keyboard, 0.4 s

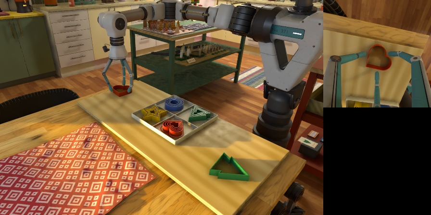R -186 461 989, 0 100 0, 91 -1 41, 80, tips 0 -46 199, 40 23 200, -41 23 199. Base. Camera 503, 0 50 87, 100 -1 0

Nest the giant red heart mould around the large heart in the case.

> f6 x14 thumb 0 6 0 index -5 -2 0 middle 5 -2 0
